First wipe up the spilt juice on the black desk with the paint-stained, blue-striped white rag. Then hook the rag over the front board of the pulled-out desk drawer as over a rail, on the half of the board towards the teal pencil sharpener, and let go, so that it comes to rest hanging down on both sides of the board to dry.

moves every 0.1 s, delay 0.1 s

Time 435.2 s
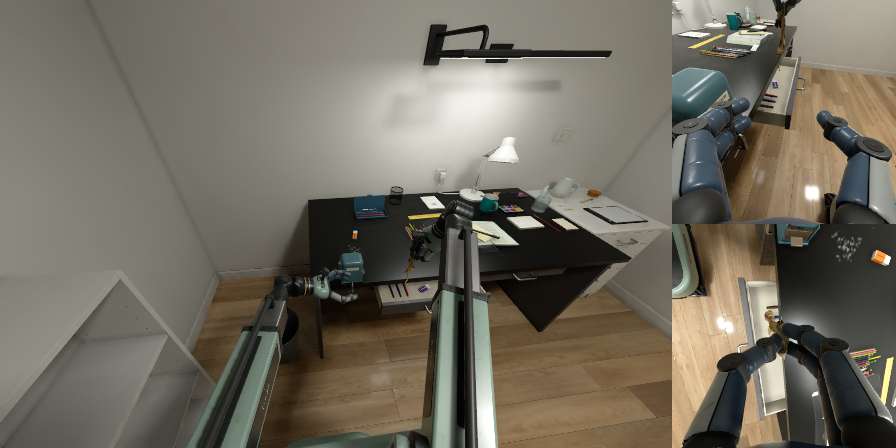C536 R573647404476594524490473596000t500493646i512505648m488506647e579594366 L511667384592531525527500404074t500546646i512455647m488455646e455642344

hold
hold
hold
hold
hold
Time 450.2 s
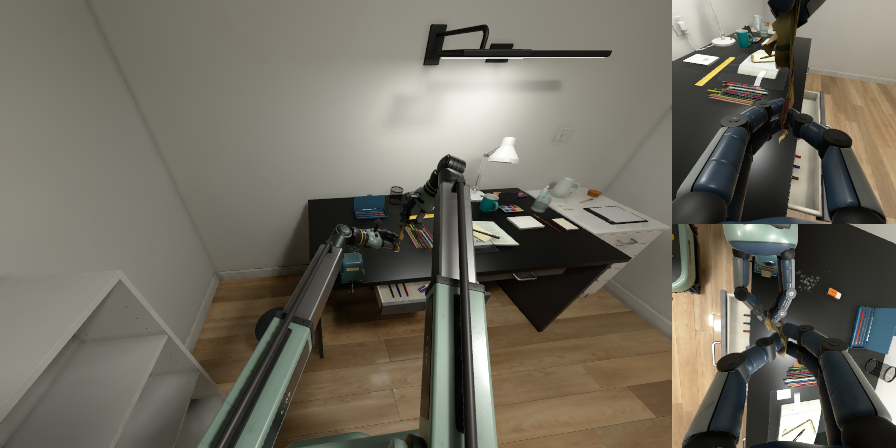C536 R564619423470593522475470592000t500492647i512505648m488505647e576571387 L557643421590534528530500405000t500508646i512495648m488496648e495621379

R500495500501500500500
hold
hold
hold
hold
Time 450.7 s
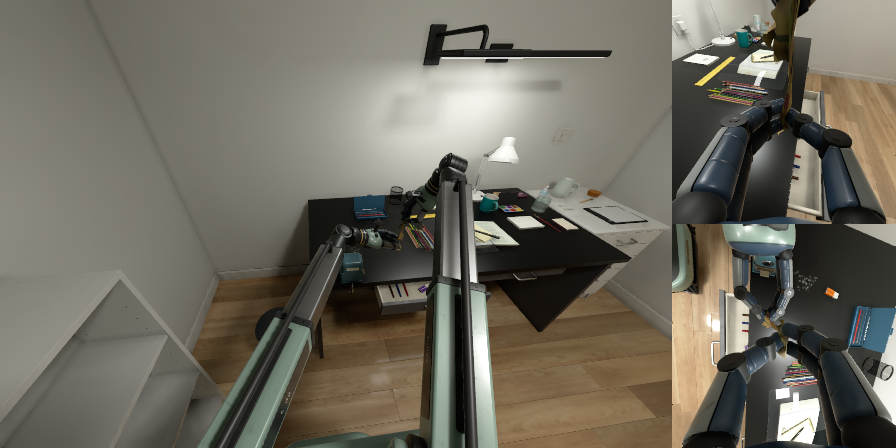C536 R564618423469593523475469592000t500493647i512505648m488505647e576570386 L557643421590534528530500405000t500508646i512496648m488496648e495622379

hold
hold
hold
hold
hold
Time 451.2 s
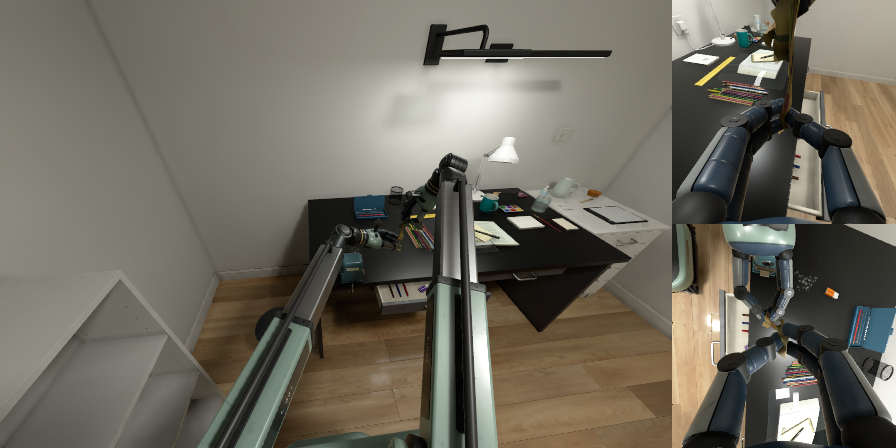C536 R564618423469593523475469592000t500493647i512505648m488505647e576570386 L557644421590534528530500405000t500508646i512496648m488496648e495622379

hold
R500495499
R501492500501500500500
R502489500
R502489500502501500500
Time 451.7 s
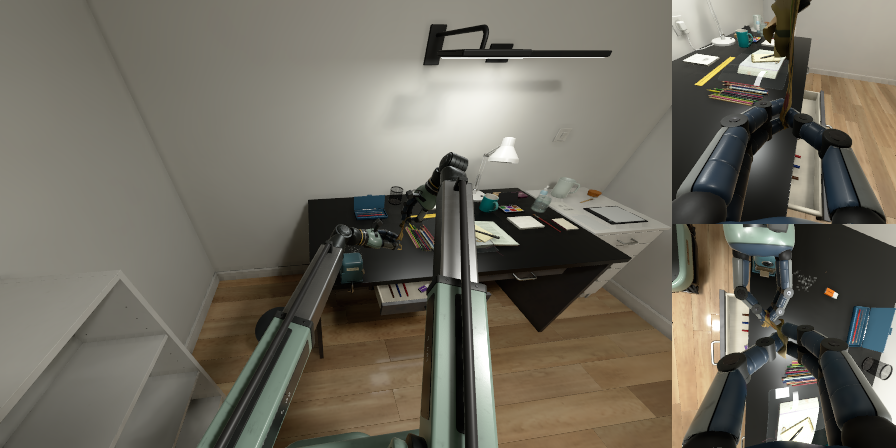C536 R565617423469592523475469592000t500492647i512505648m488505647e576569386 L557643421590534528530500405000t500508646i512496648m488496648e495622379

R502488500
R502489500502501499500
R501491500
hold
hold
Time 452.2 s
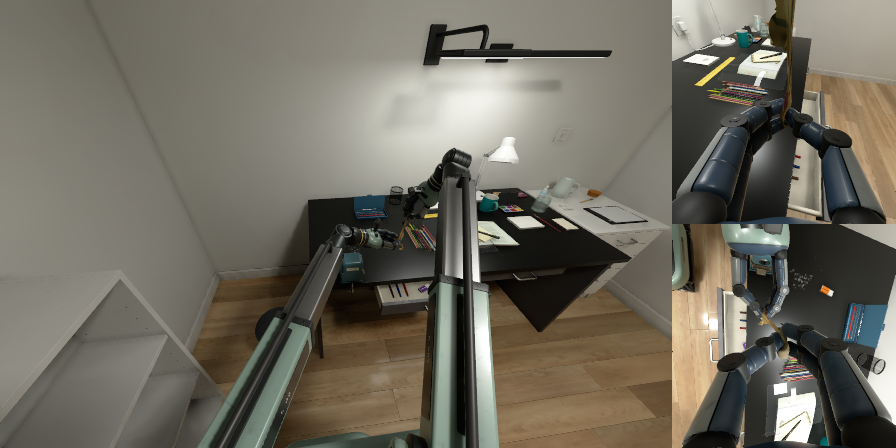C536 R566614423470592525475467591000t500492647i512505648m488505647e577566385 L557643421590534528530500405000t500508646i512496648m488496648e495621379

hold
hold
hold
hold
hold
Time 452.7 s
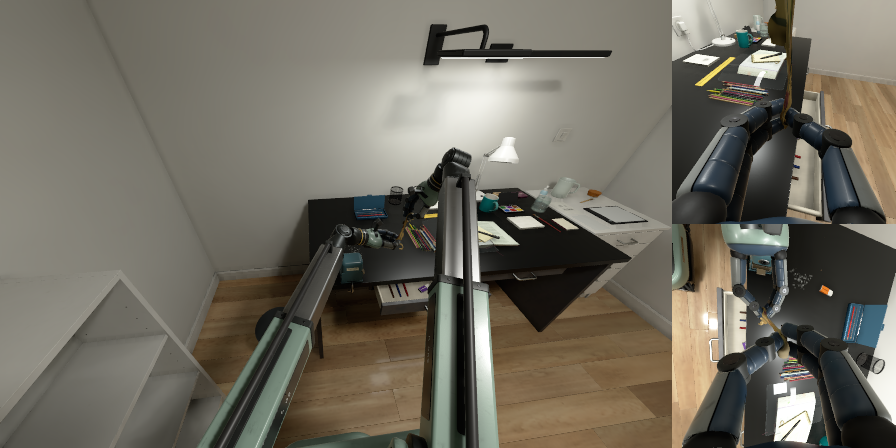C536 R565614423471592525475467591000t500492647i512505648m488505647e577566385 L557643421590534528530500405000t500508646i512496648m488496648e495621379

hold
hold
hold
hold
hold
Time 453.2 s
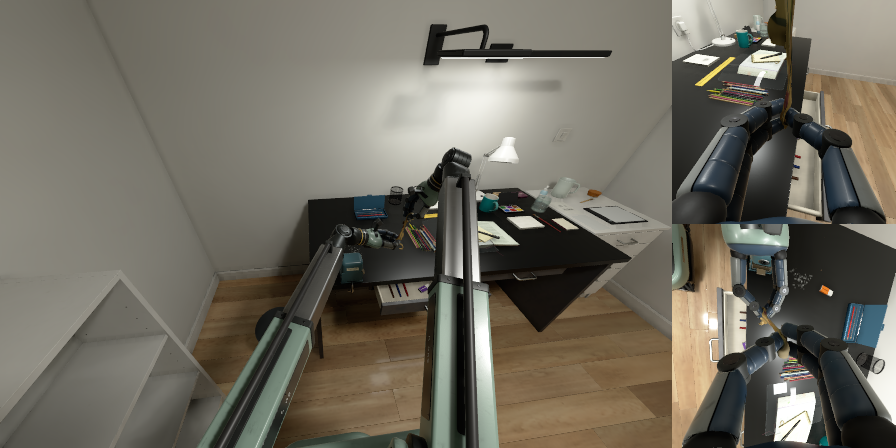C536 R565614423471592525475467591000t500492647i512505648m488505647e577566385 L557643421590534528530500405000t500508646i512496648m488496648e495621379

hold
hold
hold
hold
hold
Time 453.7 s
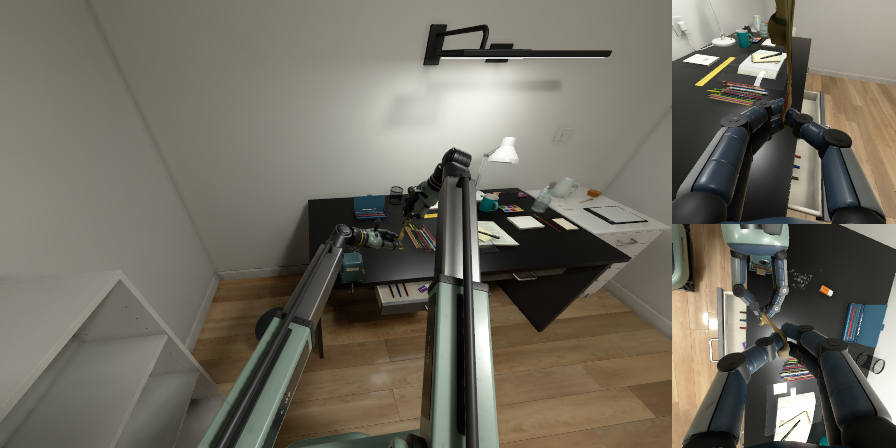C536 R565614423471592525475467591000t500492647i512505648m488505647e577566385 L557643421590534528530500405000t500508646i512496648m488496648e495621379

hold
hold
hold
hold
hold
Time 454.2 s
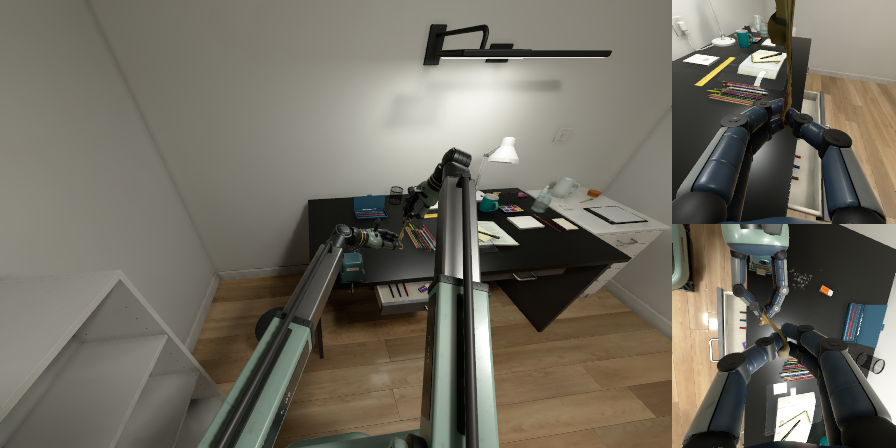C536 R565614423471592525475467591000t500492647i512505648m488505647e577566385 L557643421590534528530500405000t500508646i512496648m488496648e495621379

hold
hold
hold
hold
hold
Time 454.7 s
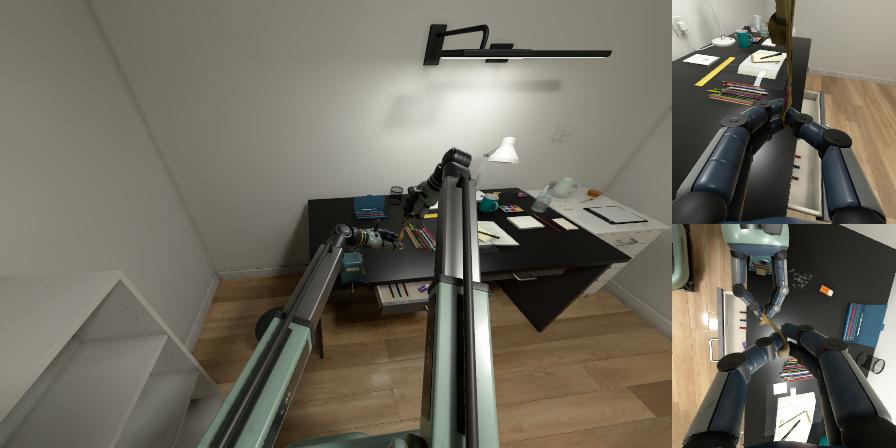C536 R565614423471592525475467591000t500492647i512505648m488505647e577566385 L557643421590534528530500405000t500508646i512496648m488496648e495621379

hold
hold
hold
hold
hold
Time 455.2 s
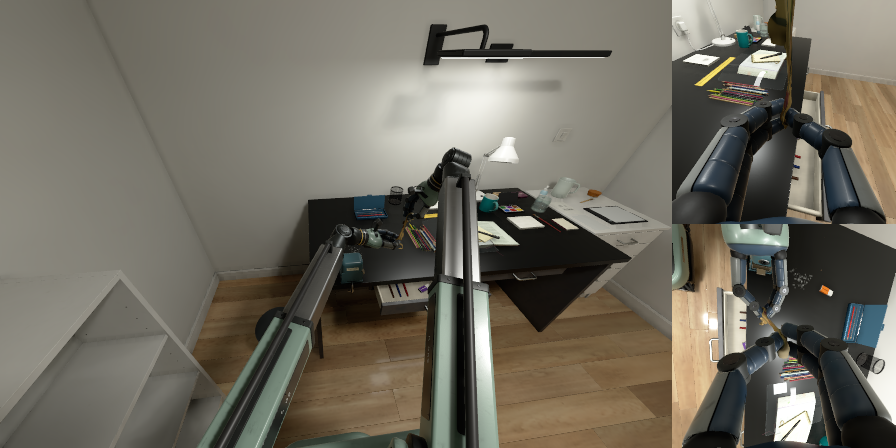C536 R565614423471592525475467591000t500492647i512505648m488505647e577566385 L557643421590534528530500405000t500508646i512496648m488496648e495621379

hold
hold
hold
hold
hold
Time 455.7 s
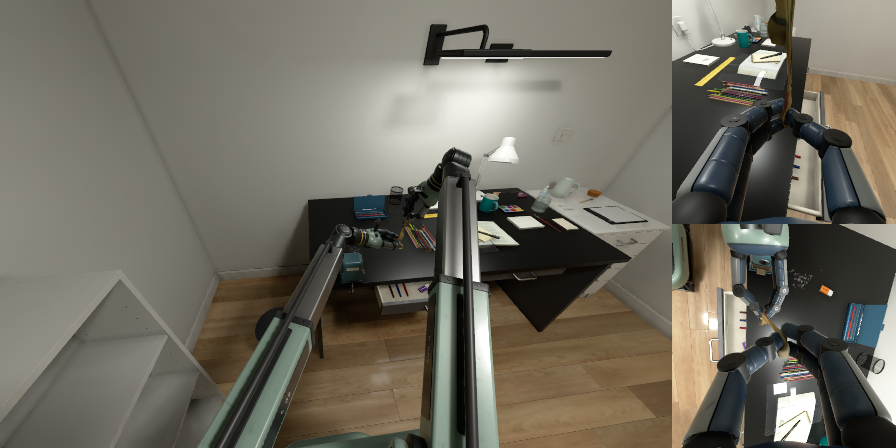C536 R565614423471592525475467591000t500492647i512505648m488505647e577566385 L557643421590534528530500405000t500508646i512495648m488496648e495621379

hold
hold
hold
hold
hold
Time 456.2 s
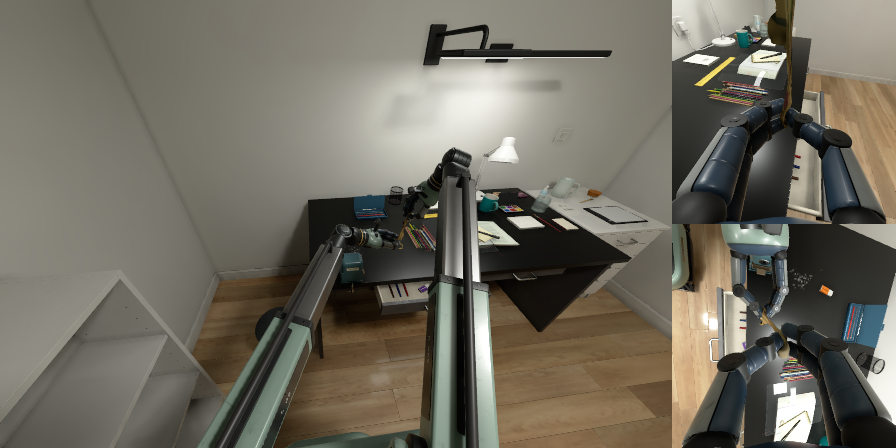C536 R565614423471592525475467591000t500492647i512505648m488505647e577566385 L557643421590534528530500405000t500508646i512495648m488496648e495621379

hold
hold
hold
hold
hold
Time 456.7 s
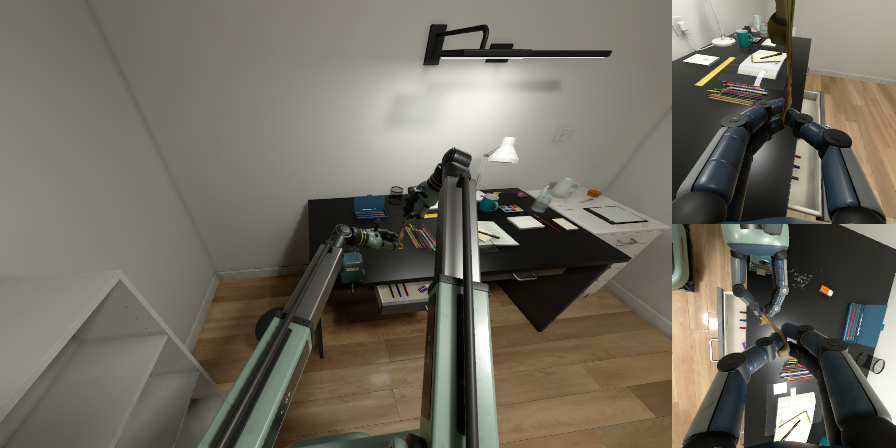C536 R565614423471592525475467591000t500492647i512505648m488505647e577566385 L557643421590534528530500405000t500508646i512495648m488496648e495621379

hold
hold
hold
hold
hold
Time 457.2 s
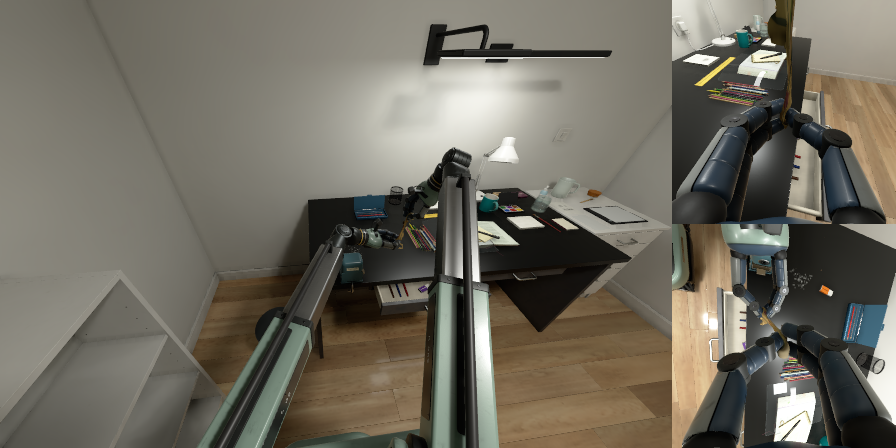C536 R565614423471592525475467591000t500492647i512505648m488505647e577566385 L557643421590534528530500405000t500508646i512495648m488496648e495621379

hold
hold
hold
hold
hold
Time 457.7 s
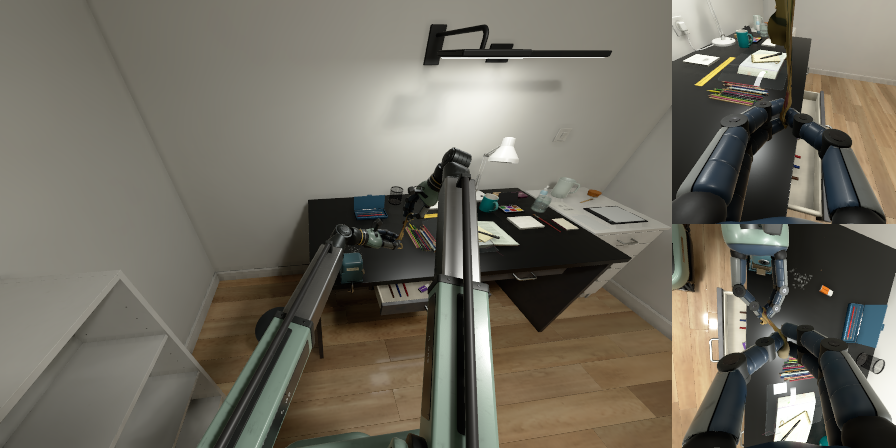C536 R565614423471592525475467591000t500492647i512505648m488505647e577566385 L557643421590534528530500405000t500508646i512495648m488496648e495621379

hold
hold
hold
hold
hold
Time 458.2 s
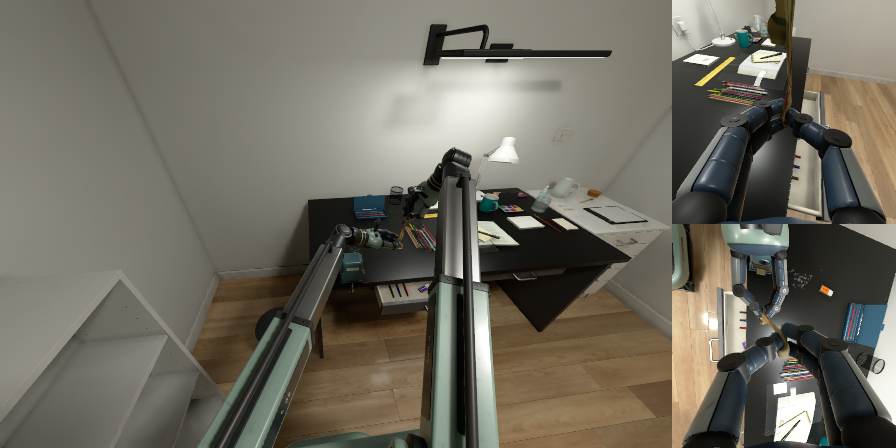C536 R565614423471592525475467591000t500492647i512505648m488505647e577566385 L557643421590534528530500405000t500508646i512495648m488496648e495621379

hold
hold
hold
hold
hold
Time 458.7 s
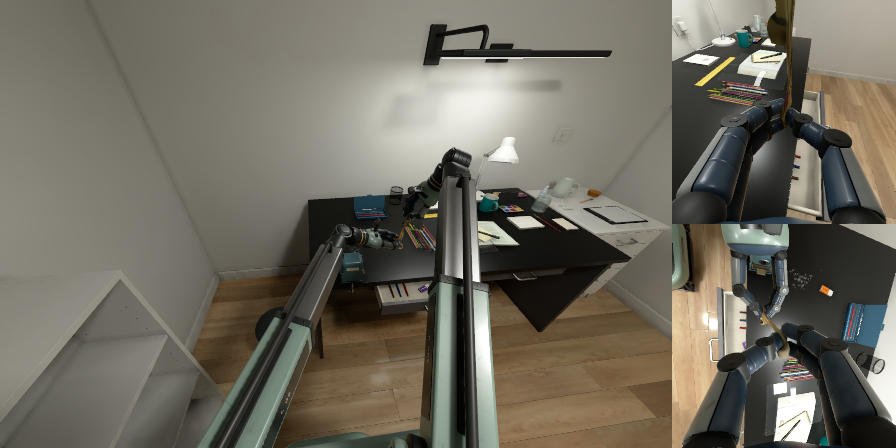C536 R565614423471592525475467591000t500492647i512505648m488505647e577566385 L557643421590534528530500405000t500508646i512495648m488496648e495621379

hold
hold
hold
hold
hold
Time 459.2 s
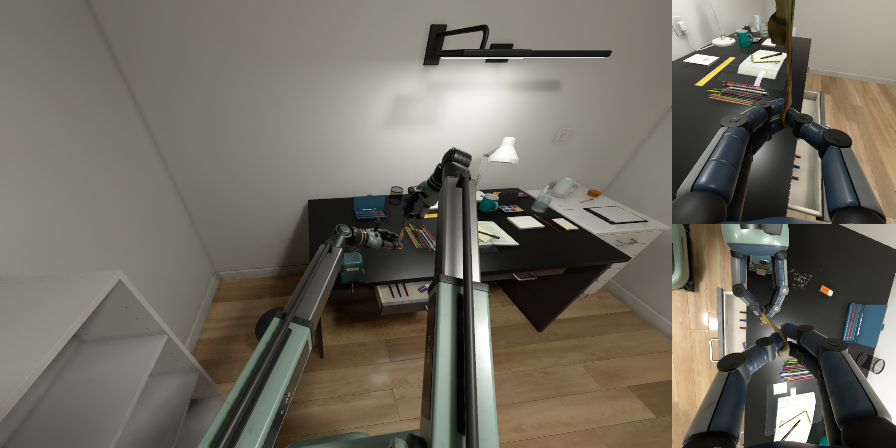C536 R565614423471592525475467591000t500492647i512505648m488505647e577566385 L557643421590534528530500405000t500508646i512495648m488496648e495621379

hold
hold
hold
hold
hold
